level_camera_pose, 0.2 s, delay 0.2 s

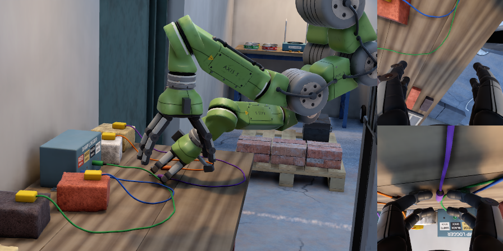R -57 503 1532, -63 74 21, -32 0 -95, 24, tips 18 -20 130, 18 20 130, -18 20 131, -18 -20 130. L -10 350 1204, -2 100 1, 95 2 32, 126, tips 18 74 147, 18 -74 147, -18 -74 147, -18 74 147. Base. Camera 516, 1 23 97, 100 -4 0
R486626633437574521468500405024t500500500i500500500m500500500r500500500 L497588551498600501595502532126t500500500i500500500m500500500r500500500 B500500500

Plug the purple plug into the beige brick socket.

R486626633437574521468500405014t500505500i500495500m500495500r500505500 L497587551498600501595502532126
